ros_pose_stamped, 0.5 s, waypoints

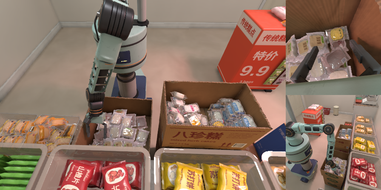R 594 -83 583, 56 -3 -83, -6 -100 0, 80. Camera 936 186 1338, -64 -3 -77, -4 100 -1
pose: {position: {x: 0.5936, y: -0.0828, z: 0.5830}, orientation: {x: 0.955, y: -0.029, z: 0.296, w: 0.008}}
gripper: {position: 0.0800}

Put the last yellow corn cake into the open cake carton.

pose: {position: {x: 0.6004, y: -0.0863, z: 0.5714}, orientation: {x: 0.954, y: -0.034, z: 0.297, w: 0.010}}
